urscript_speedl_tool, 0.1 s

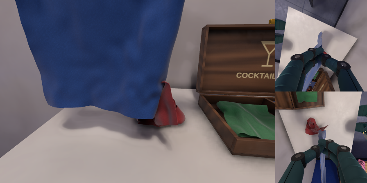R 70 -132 213, -7 99 12, -15 10 -98, 0, tips 0 0 144, 12 1 146, -12 6 147. L -176 -134 244, 5 99 10, -23 -8 97, 0, tips 0 -2 143, 12 -2 145, -12 -5 148. Base. Head 6 22. Camera 215, 0 37 93, 100 0 0

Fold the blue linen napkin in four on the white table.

speedl(in_tool([0.001, -0.004, -0.138, 0.00, 0.00, 0.00]), a=5) # right
rq_move(255) # right
set_thumb([0.000, 0.000, 0.000]) # right
set_index([0.000, 0.000, 0.000]) # right
set_middle([0.000, 0.000, 0.000]) # right
speedl(in_tool([-0.012, 0.001, -0.136, 0.00, -0.01, 0.06]), a=5) # left
rq_move(255) # left
set_thumb([0.000, 0.000, 0.000]) # left
set_index([0.000, 0.000, 0.000]) # left
set_middle([0.000, 0.000, 0.000]) # left
set_base([0.000, 0.000, 0.00])
set_head([0.00, 0.00])
